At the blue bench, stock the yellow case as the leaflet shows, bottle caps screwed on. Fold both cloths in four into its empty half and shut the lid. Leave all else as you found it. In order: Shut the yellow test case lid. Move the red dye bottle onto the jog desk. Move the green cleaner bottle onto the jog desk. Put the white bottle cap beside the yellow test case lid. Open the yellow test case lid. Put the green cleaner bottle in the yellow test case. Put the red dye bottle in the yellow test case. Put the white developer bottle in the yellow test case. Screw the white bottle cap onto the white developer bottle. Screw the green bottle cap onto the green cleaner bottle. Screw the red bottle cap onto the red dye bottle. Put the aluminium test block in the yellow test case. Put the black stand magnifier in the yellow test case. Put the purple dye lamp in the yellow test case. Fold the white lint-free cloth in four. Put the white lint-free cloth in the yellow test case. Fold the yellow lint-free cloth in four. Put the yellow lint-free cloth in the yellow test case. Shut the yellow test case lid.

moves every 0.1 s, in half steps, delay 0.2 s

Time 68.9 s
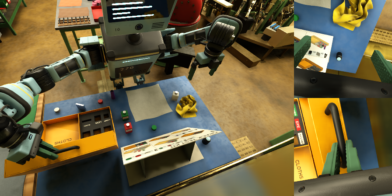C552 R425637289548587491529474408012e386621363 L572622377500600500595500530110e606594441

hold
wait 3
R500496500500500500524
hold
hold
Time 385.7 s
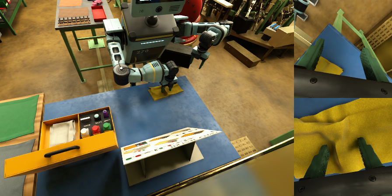C552 R546702422500600500594500534052e471647403 L600671458500600501574501433066e652626513

hold
hold
R502508501
R502508501500500500492
hold
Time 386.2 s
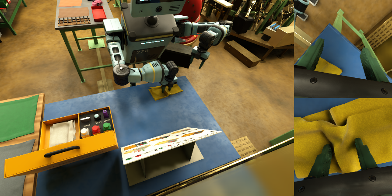C552 R546702421500600500594500534043e471647403 L600671458500600501574501433066e652626513

hold
R499510502
R499510502501500498490
hold
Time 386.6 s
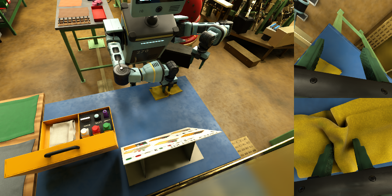C552 R546702421500600499594500534035e472647403 L600671458500600501574501433066e652626513

hold
R500508500
R500508500500500500492
R500510500
hold
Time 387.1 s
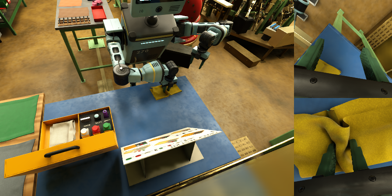C552 R546702421500600500594500534017e471647403 L600671458500600501574501433066e652626513

hold
R500508500501500498491
hold
R500510500500500500495
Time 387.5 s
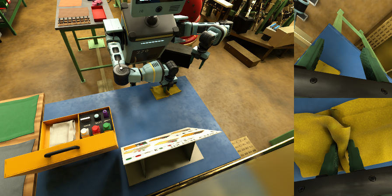C552 R546702421501600500594500534010e471647403 L600671458500600501574501433066e652626513

R502510501500500500495
hold
hold
hold
R500508500
hold
hold
R499510502
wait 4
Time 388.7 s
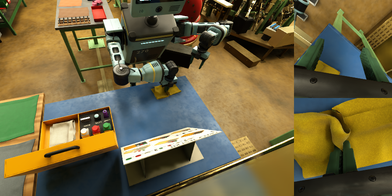C552 R546702422501600499594499534003e471647403 L600671458500600501574501433066e652626513

R500508500
hold
hold
R499510502
hold
hold
hold
hold
R500508500
hold
hold
R499510502
hold
hold
hold
hold
R500508500
hold
hold
R499510502
hold
hold
hold
hold
R500508500
hold
hold
R499510502
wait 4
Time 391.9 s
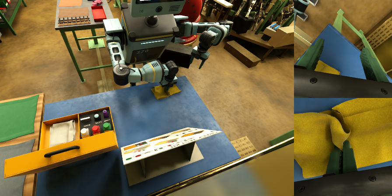C552 R546702422501600499594499534003e471647403 L600671458500600501574501433066e652626513

R500508500
hold
hold
R499510502
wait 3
R500496500502500501500
R500482500
R500464500502500501500
R500452500
R500450500
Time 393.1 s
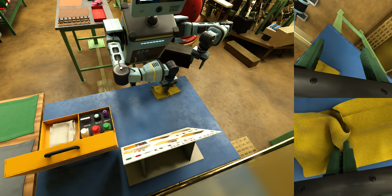C552 R546698421500600501594500534003e471645402 L600671458500600501574501433066e652626513

R500450500
R499450502
R500450500
R500450500
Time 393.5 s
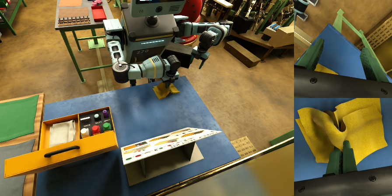C552 R546687422500600501594500534003e472639402 L600671458500600501574501433066e652626513

R500448500
R500450500
R500452500
R500462500
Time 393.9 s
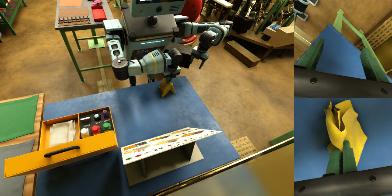C552 R546675422500600501594500535003e472633402 L600671458500600501574501433066e652626513

R500472500
R500486500
R500496500499502502500
hold
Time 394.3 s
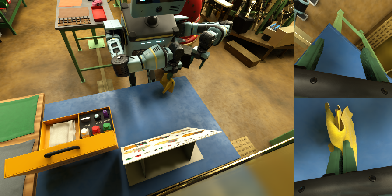C552 R546669422500600501594500535003e473629403 L600671458500600501574501433066e652626513

R500500500500500500500
hold
hold
hold
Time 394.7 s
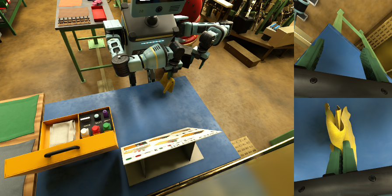C552 R546669422500600500594500534003e473629403 L600671458500600501574501433066e652626513

hold
hold
hold
hold
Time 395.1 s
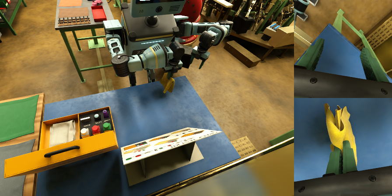C552 R546669422500600501594500534003e473629403 L600671458500600501574501433066e652626513

hold
hold
hold
hold
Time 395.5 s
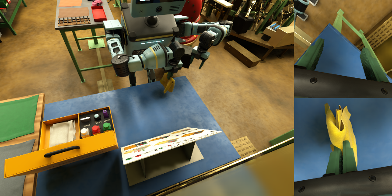C552 R546669422500600501594500534003e473629403 L600671458500600501574501433066e652626513

hold
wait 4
B500499500
B500494500
B500487500
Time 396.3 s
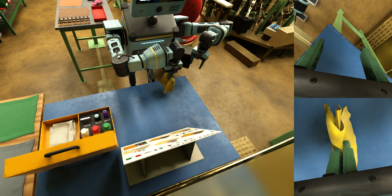C552 R546669422500600501594500534003e473629403 L600671458500600501574501433066e652626513

R496500498 B501481500
B501476500
B501471500
B501468499
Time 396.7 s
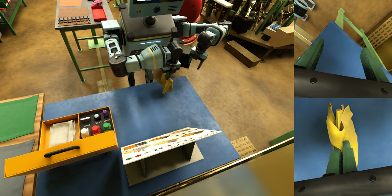C552 R539669419500600500594500534003e466629400 L592671455499600501574501433066e645626510

B501467499
B500466500
B500467500
B501469500
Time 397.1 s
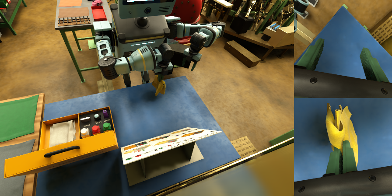C552 R527669415500600501594500534003e452629395 L580671451500600501574501433066e631626505

B501473500
B501477500
B501482500
B500488500
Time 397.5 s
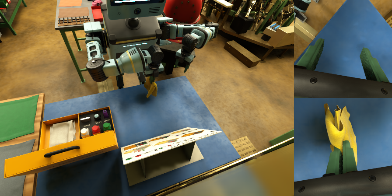C552 R513669410500600501594500534003e440629391 L567671446500600501574501433066e620626501

hold
B507498500
B520498500
B535495500
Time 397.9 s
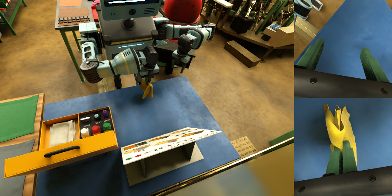C552 R510668409500600500594500534003e437629389 L564671445500600500574500433066e617626499

B547493500
B552493501
B550493501
B542494500
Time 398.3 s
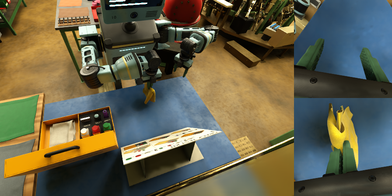C552 R514669389500600501594500534003e441629371 L567671425500600501574501433066e620626481

B528496500
B512498500
hold
hold
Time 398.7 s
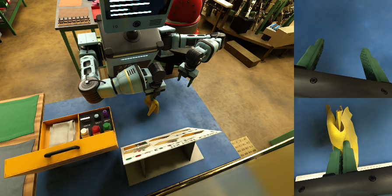C552 R517669375500600501594500534003e443629357 L570672411499600501574501433066e623626467

hold
hold
hold
hold
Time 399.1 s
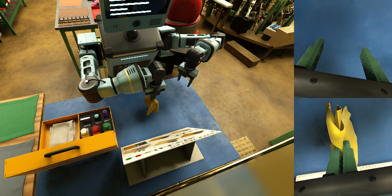C552 R516669377500600500594500534003e443629358 L570671413500600501574501433066e623626468

hold
hold
hold
hold
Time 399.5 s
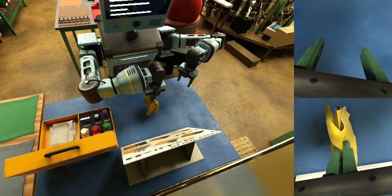C552 R516669377500600500594500534003e443629358 L570671413500600501574501433066e623626468

hold
hold
hold
hold
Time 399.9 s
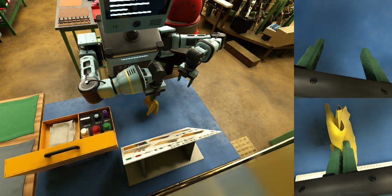C552 R516669377500600501594500534003e443629358 L570671413500600501574501433066e623626468

hold
hold
hold
hold
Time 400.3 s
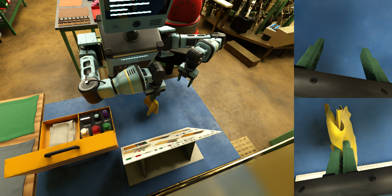C552 R516669377500600501594500534003e443629358 L570671413500600501574501433066e623626468

hold
hold
hold
hold
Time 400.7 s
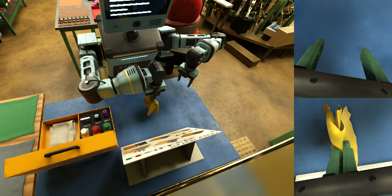C552 R516669377500600501594500534003e443629358 L570671413500600501574501433066e623626468

hold
R488486497500506500500e487480499
R472468494500514500500e472458498
R460454491500522500500e458456496
R452448489501526498500e451462497
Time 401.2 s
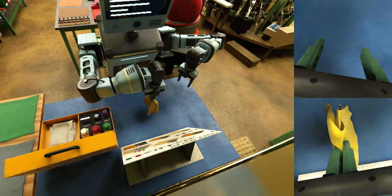C552 R514666376499600500596500529003e440625358 L570671413499600501574501433066e623626468

R445452486501528498500e444464498
R441456484499530497500e435454503
R436470481499532497500e428464504
R433478478499532497500
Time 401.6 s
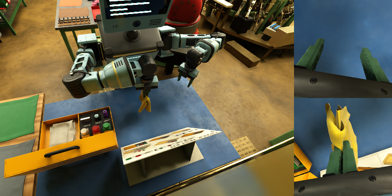C552 R500654372502600499600498505003e427616357 L570671413499600501574501433066e623626468

R429486476499532497500
R429488476500532496500
R431490477500530496500
R431490477500530496500
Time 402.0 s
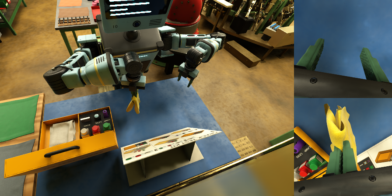C552 R485651367505600498598495481003e410614358 L570671413499600501574501433066e623626468

R430490475499532497500
R429492472499532497500e428502522
R429492472498530495500e421504528
R429492472496530494500e424506531
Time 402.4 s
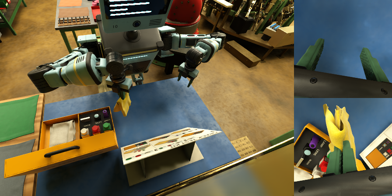C552 R471649363507600496592492461003e393615362 L570671413499600501574501433066e623626468

R430494470496528494500
R432498466495528496500
R433498465494526495500
R431498464492526494500
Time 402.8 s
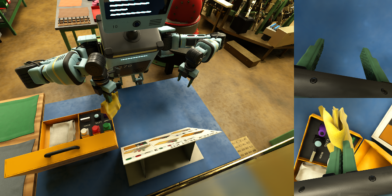C552 R456648356510599491580487442003e377618369 L570671413499600501574501433066e623626468

R431500464492526494500
R431500464492526494500
R431498464493526492500
R431498464493526492500
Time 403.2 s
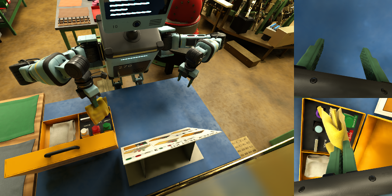C552 R440648348513598483566479428003e365623378 L570671413499600501574501433066e623626468

R431500464492524494500
R432500462492524494500
R432502460492524494500
R434508461492522494500
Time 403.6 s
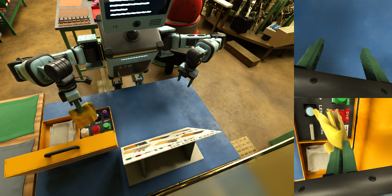C552 R425648340514596475550471418003e356627387 L570671413499600501574501433066e623626468

R438514458489520495500
R439518455489516495500
R443524452489512495500
R447530452491510496500
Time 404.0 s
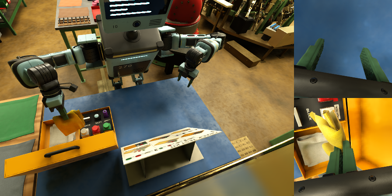C552 R411651330514593466536463414003e350631395 L570671413499600501574501433066e623626468

R449532452490508498500
R451532453488506497500
R461526460490506498500
R471520471494504499500
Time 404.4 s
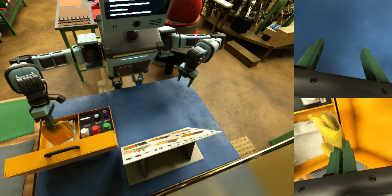C552 R400658320515590458529456415003e347634400 L570671413500600501574501433066e623626468

R486510487496502498500
hold
hold
hold
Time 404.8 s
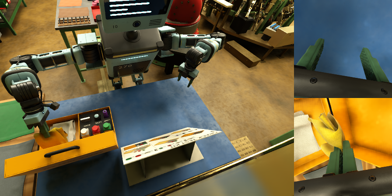C552 R396660316515588455527453416003e346634401 L570671413500600501574501433066e623626468

R501500498
hold
R500500500
hold
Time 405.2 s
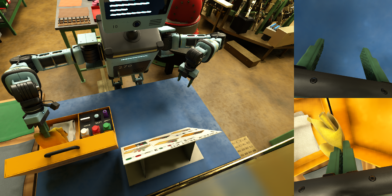C552 R396660316515588455527453416003e346634401 L570671413500600501574501433066e623626468

hold
hold
hold
R502510496
R502522490
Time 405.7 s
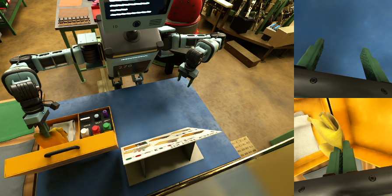C552 R396660316515588455527453416003e346634401 L570671413500600501574501433066e623626468

R504534486
R504540486
R502542492
R499542502499500502500
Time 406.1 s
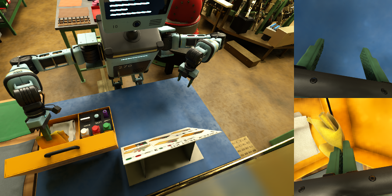C552 R397668313515588455527453416003e346635400 L570671413500600501574501433066e623626468

R494532517
R490522531496500498500
R487512538
R486508540496498498500
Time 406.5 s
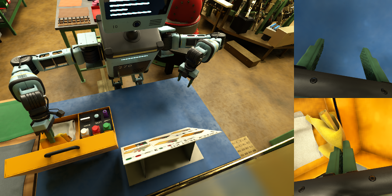C552 R396674316514588454527452417003e344636405 L570671413500600501574501433066e623626468

R488508541496498498500e481504546
R488510541496500498500e485510548 Le501502498
R488512541495500497500
R487514538495500497500
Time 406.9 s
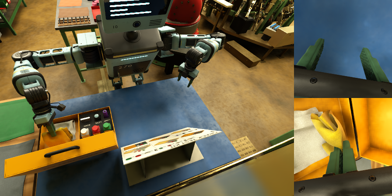C552 R393676326516586451527449419003e341637415 L570671413500600501574501433066e623626468

R487520538496500498500
R488522536496500498500
R489524534496500498500
R489526533496500498500
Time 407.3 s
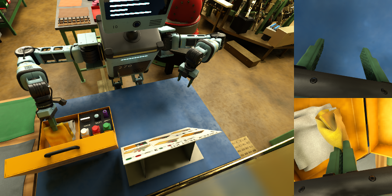C552 R390681335517584448526445420003e338637426 L570671413500600501574501433066e623626468

R490528531496500498500
R491532529e495506540
R493536525498500499500
R493538521
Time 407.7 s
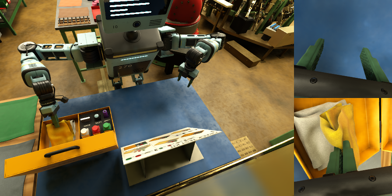C552 R388687341518582446525443422003e337638436 L570671413500600500574501433066e623625468

R494534517
R498520510
R500510504
R499504502
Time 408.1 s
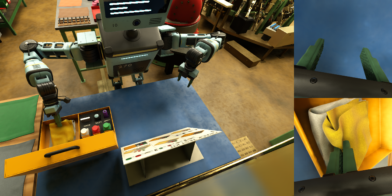C552 R387693344517582446525443422003e337638439 L570671413500600501574501433066e623625468

hold
hold
R501490498
R503480495
R504472491
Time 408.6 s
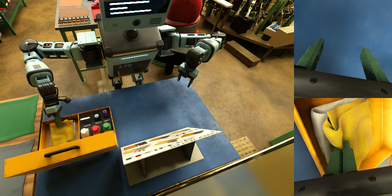C552 R387694344517582446525443422003e337638439 L570671413500600501574501433066e623625468

R504466486498500499500
R505466485
R506468483502498501500
R507468481
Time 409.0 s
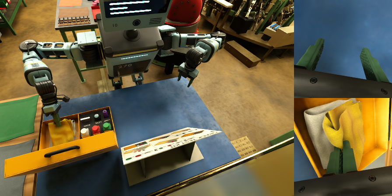C552 R388686342518582445525442422003e337637437 L570671413500600501574501433066e623625468

R508470477504500502500
R507472475504502502500
R508476473504500502500
R509480471504500502500
